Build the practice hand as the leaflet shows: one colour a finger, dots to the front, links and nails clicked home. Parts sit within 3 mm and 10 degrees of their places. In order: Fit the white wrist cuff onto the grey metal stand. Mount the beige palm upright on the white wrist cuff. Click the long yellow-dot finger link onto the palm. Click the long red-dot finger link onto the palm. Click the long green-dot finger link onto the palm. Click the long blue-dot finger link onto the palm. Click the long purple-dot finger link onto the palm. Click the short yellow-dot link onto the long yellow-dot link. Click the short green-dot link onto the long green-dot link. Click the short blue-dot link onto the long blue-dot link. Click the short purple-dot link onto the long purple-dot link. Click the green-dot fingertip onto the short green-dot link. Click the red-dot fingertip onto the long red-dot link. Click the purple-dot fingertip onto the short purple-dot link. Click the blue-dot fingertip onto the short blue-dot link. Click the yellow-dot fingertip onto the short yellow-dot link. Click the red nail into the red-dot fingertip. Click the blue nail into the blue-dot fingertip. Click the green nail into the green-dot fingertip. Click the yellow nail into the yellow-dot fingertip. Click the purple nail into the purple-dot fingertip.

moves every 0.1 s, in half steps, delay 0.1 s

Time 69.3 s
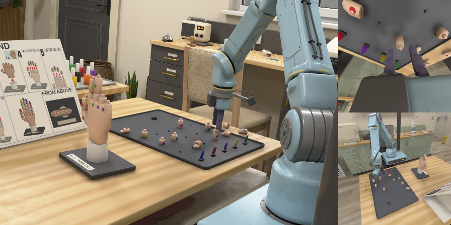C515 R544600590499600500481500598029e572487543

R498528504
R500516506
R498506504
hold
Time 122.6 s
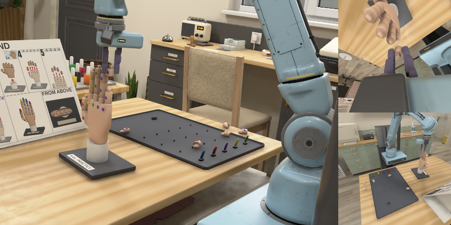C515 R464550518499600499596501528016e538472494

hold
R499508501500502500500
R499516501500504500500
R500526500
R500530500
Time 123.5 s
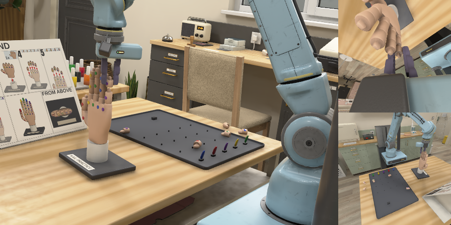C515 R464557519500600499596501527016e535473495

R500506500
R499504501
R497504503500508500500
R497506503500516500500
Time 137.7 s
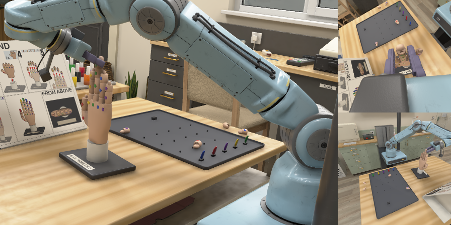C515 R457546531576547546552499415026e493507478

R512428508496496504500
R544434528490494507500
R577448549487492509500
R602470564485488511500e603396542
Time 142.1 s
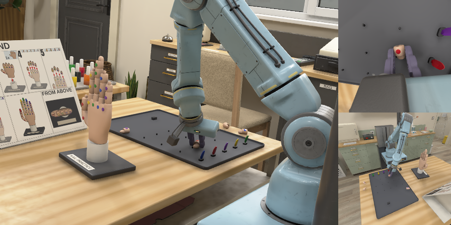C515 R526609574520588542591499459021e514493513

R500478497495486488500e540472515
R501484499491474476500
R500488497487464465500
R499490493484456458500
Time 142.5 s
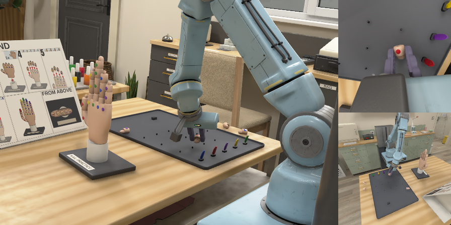C515 R525605574525588541595486473021e521488515

R498494491480452454500
R496496490477452454500
R495496488474452453500
R495496488472454455500
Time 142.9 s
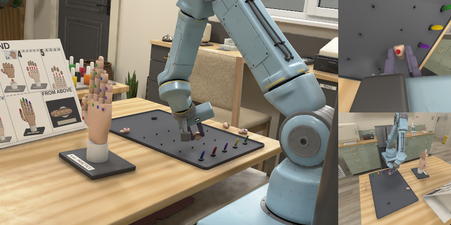C515 R525603572539583539588453511021e523488518

R495498488471454453500
R495498488468454453500
R495498488464456454500
R495498488462458456500
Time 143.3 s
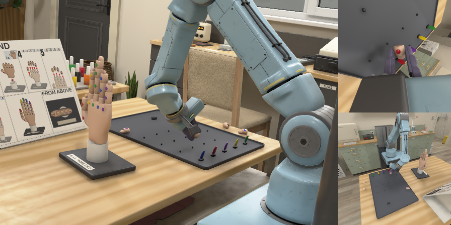C515 R524603569554576537557435550021e520491519

R495498488462460456500
R494498487460460456500
R495498488455462457500
R496498490454464455500
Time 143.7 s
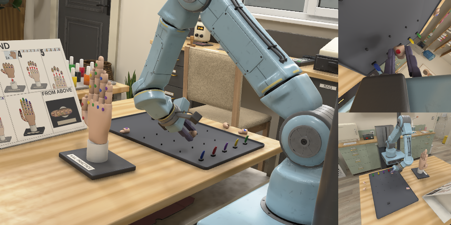C515 R523602566567566534516443581021e516496520

R495500488454466458500
R494500487452466460500
R496502490455472462500
R497506494459476467500
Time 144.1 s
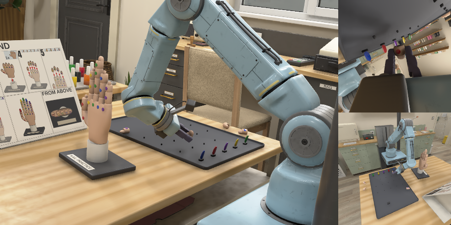C515 R522602564577555531480475595021e511501521

R500512497467482473500e485528513
R501516499478488482500
R500518500489494491500
R500516500
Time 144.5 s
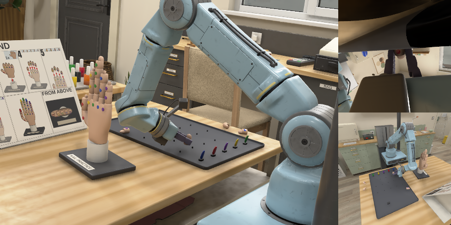C515 R522605563583547530466500594021e507507523

R500510500
hold
hold
hold
R500506500
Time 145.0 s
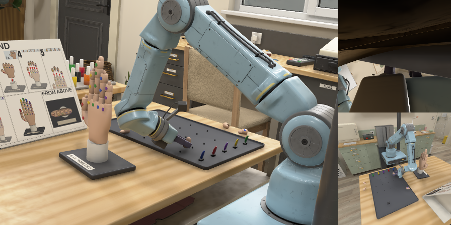C515 R522607563583547530466501594021e506509524

R500514500
R499514501
R499508501500500500510
R500504500500500500507
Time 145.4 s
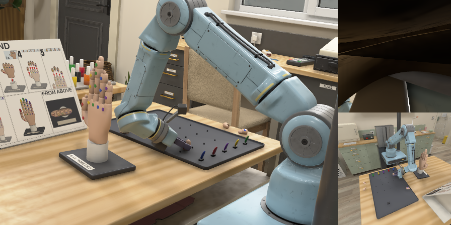C515 R522608563583548530466501594021e506510524

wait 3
R500504497
R500502494
R502502493
hold
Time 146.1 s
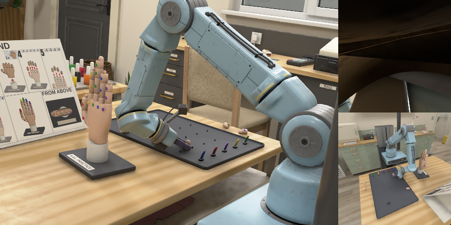C515 R522609563582549529466500594028e506510524

hold
hold
R501486499
R501472499501500499500
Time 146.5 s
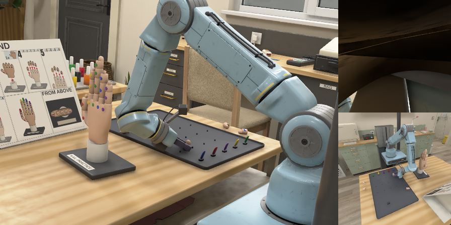C515 R522609562582548529466500594028e506510524

R500470500508508509500
R499478501515516522500
R497488503518526532500
R497494503522532539500
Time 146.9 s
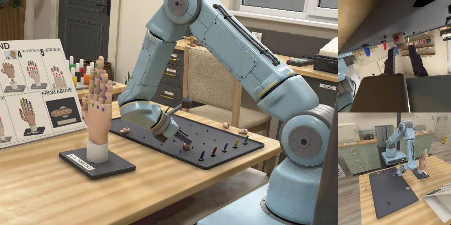C515 R521603562579555526475490596028e510504523

R496496504522538542500
R496494501521542541504
R496496501519544539500
R494496503517546539500
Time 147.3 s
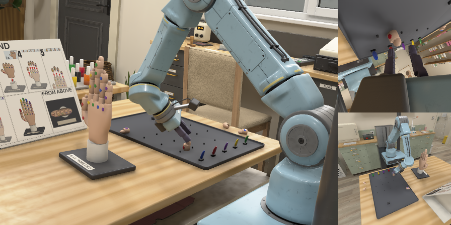C515 R520602563566574515509472595031e519497525

R494494503514548536500
R494494503511550533500
R494494503508552533500
R493494504506554533500
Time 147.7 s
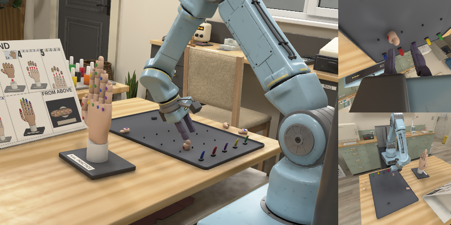C515 R519601563548588503551470581032e528491528

R493494501501554528500
R493492501500556527500
R493492504497556524500
R494492503493556522500
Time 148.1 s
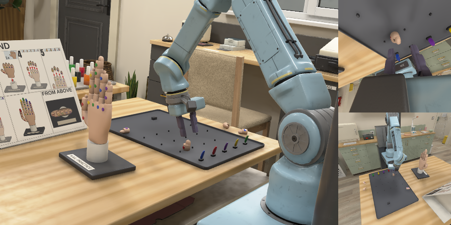C515 R517599564526596489584483552032e538487530

R493494504491552519500
R494494503491546517500
R496502501491536511500
R497508500493526507500
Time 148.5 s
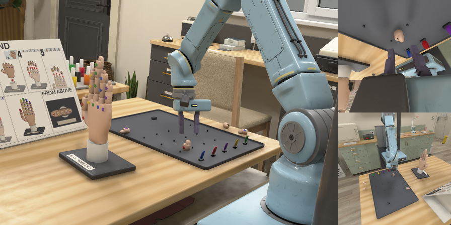C515 R516598565507597477598498518032e545486534

R497514500496514504500
R500516500
hold
hold
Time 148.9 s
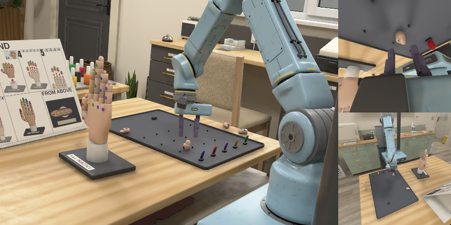C515 R516601565502596474600500509032e546488537

R500500500
hold
R500504500
R500518500500498500500
R500534503
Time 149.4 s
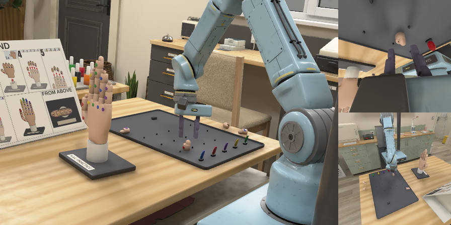C515 R516602565502596474600500509032e546488537

R503538503500498500500
R506530500
R506516500
R504506502
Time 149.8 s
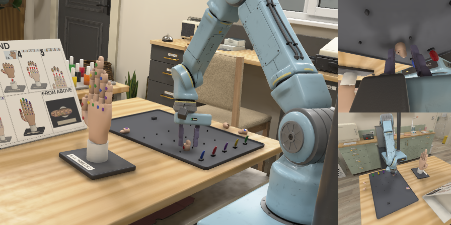C515 R516609565503596473599500510032e544492541

hold
hold
R500500500500500500468
hold
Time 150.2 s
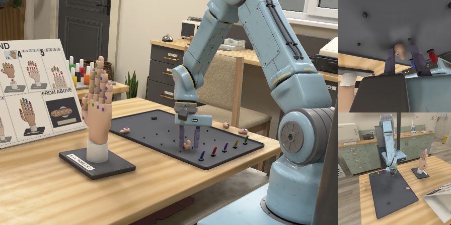C515 R517609565503596474599500510032e544493541

hold
hold
hold
hold
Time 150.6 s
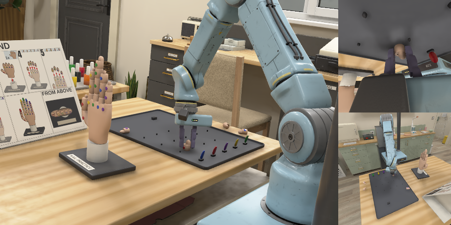C515 R517609565503596473599500510021e544493541

hold
hold
R500490500
R499476499e513486491
R490456495
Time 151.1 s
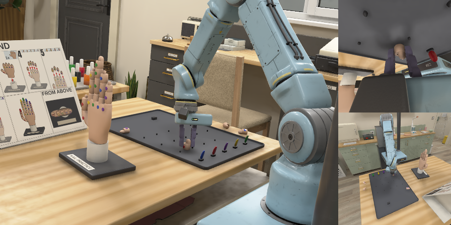C515 R517607565503596474599500510021e545492541

R479442492500498500500
R454430482500496500500
R432424473500496500500
R415422466500496500500
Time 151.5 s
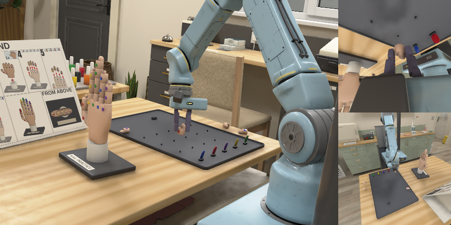C515 R510594562503596474599500512021e546486534

R408420464499494501500
R408422464499494501500
R405422464500494500500
R404422463500494500500
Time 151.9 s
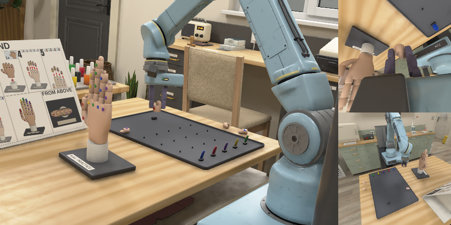C515 R490577555504596474599501516021e541482525

R406424462500494500500
R407426463499494501500
R405426464499494501500
R403426464500494500500
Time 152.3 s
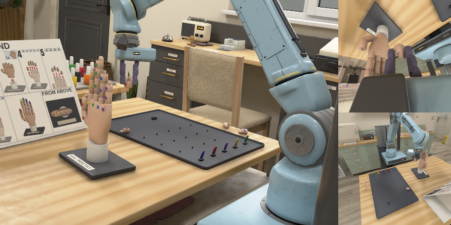C515 R470560546505596474598501521021e534482519

R404434463500494500500
R412460466
R426494472499496501500
R454542485
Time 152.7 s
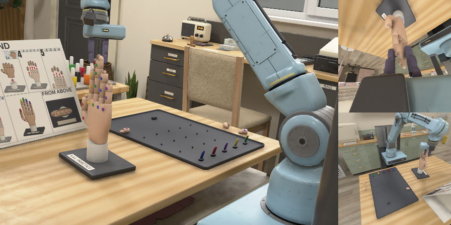C515 R450548538506596474597501524021e522488516

R483578496
R500578503
R501558501
R500536500
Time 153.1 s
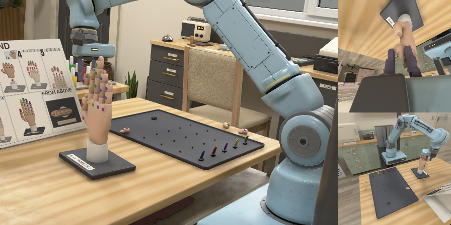C515 R447562537506596473597501525021e517494518

R501522501
hold
hold
hold
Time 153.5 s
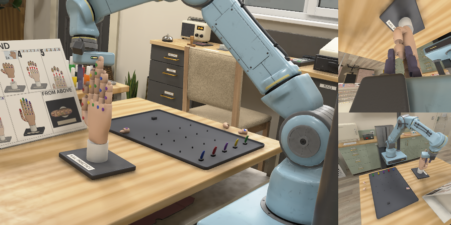C515 R447566537506596474597501525021e516495519

R500504500
R500508500499500499500
R501510499499498499500
R501510499500494500500
R501506501
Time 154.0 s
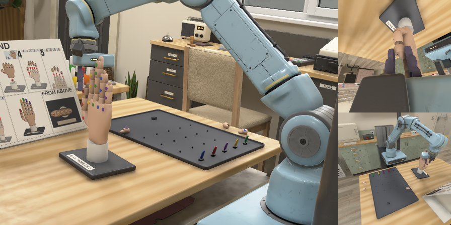C515 R447567537507596473597501526021e515496519

R500506503
R500506503501508499500
R497506503501516499500
R499506501e505500506
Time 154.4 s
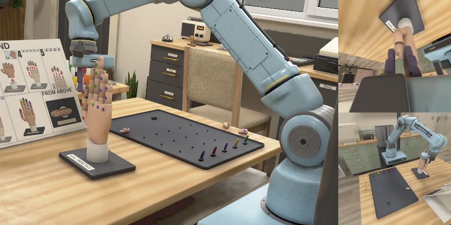C515 R447568537507596473597501526021e515496519

R500508500
R500512500500496500500
R500516500500492500500
R500520500
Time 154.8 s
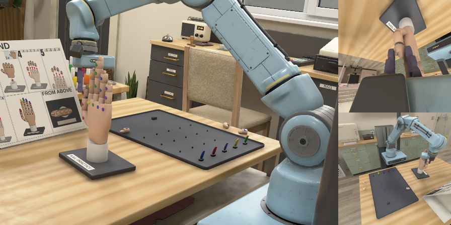C515 R447568537506596473598500522021e516496520

R500520500
R500518500
hold
hold
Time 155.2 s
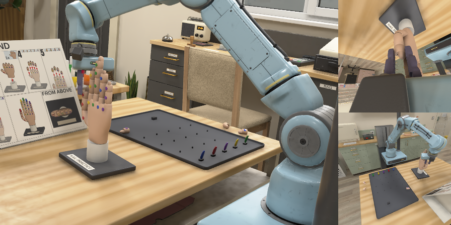C515 R447570537506596473597500524021e515496520

R500506500
R500502500500500500510
R500500500500500500507
hold
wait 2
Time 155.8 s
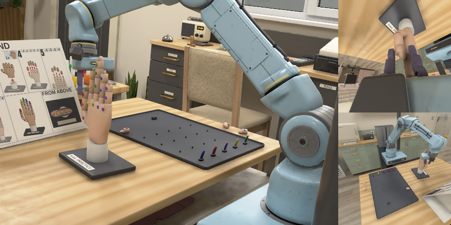C515 R447570537506596473597500524028e515496520

R497500500
R494500500
hold
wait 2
R500484500
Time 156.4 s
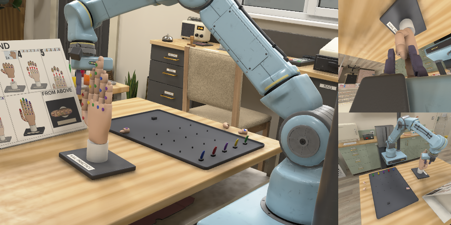C515 R446570537506596473597500524028e515497520

R500466500
R503446503501502499500
R505442512504508496500
R518482540515524487500
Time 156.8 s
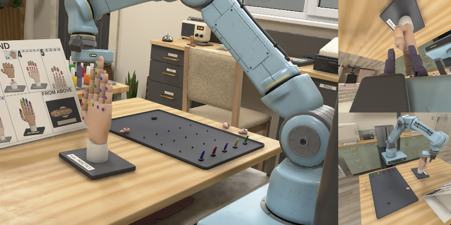C515 R446563537507596474597500524028e516495519

R532536571524540476500
R536566584530550470500
R534568582532552473500
R536566578535552476500
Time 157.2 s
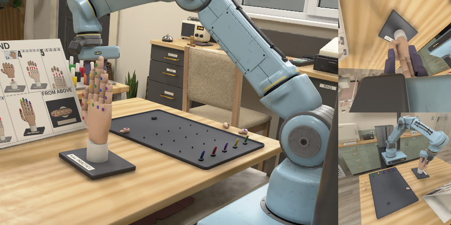C515 R452566550516598486599483497028e513498519

R536568578538550476500
R535568577541550479500
R533568578542550484500
R534566580545548487500
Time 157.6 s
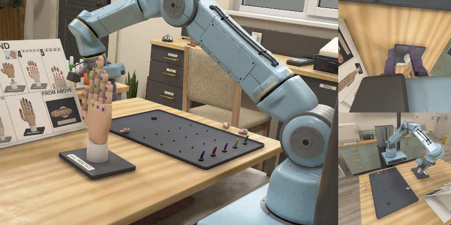C515 R459581567531595504585474454028e506506520

R535566577546546488500
R531562569543542491500
R528554564540536493500
R523544552529524496500
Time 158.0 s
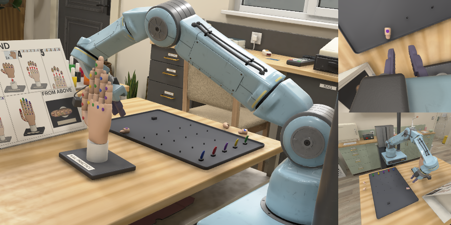C515 R466595583544587521561488422028e499519522

R517538539517514498500
R511526527508506500500
R506514516503502500500
hold
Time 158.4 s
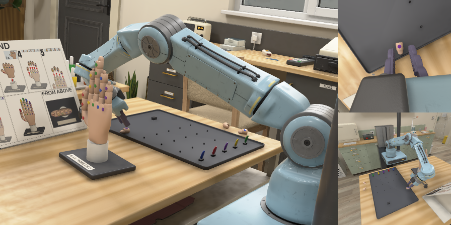C515 R470604593549583527550499413028e496527524

hold
R500500500
hold
R500502500
R501512499
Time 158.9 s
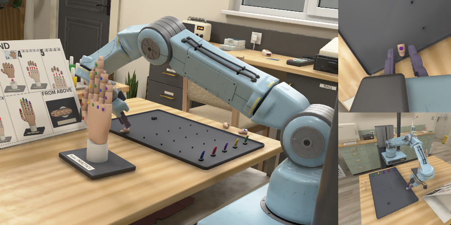C515 R471604593549583527550499413028e496528525

R501524499501500499500
R500528497
R502522496
R503512497
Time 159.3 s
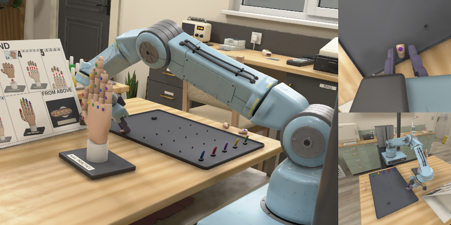C515 R471609593549582528550500413028e495530525

R501504499
hold
hold
R500500500500500500472
hold
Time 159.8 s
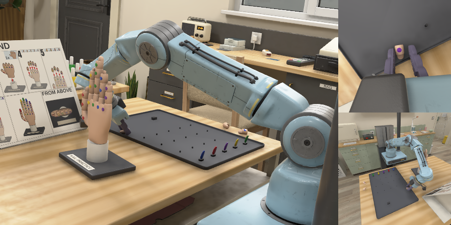C515 R471610593549582528550500413028e495530525

hold
hold
hold
hold
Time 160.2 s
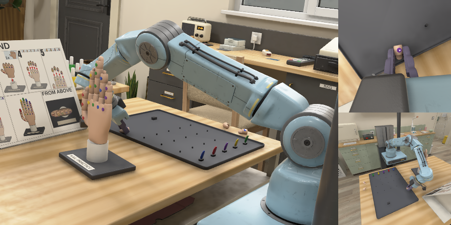C515 R471610593549582528550500413017e495530525

hold
hold
R500488500
R501476499497500500500e510484505
R503466494486492497500
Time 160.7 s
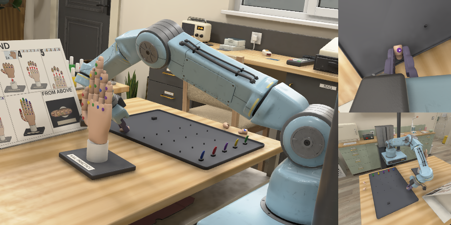C515 R471608593549582528550499413017e495530525

R507464493475484493500
R516474482461474490500
R528490474451468488500
R534498469445464490500
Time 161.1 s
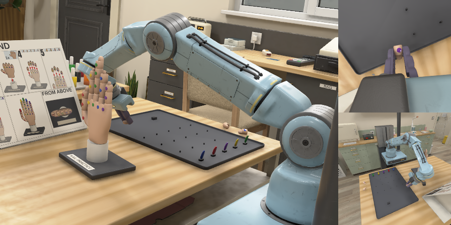C515 R474602590551584517561478424017e499525527

R534502466442462493500
R534504466441462494500
R536506468441462497500
R536506468441462500500
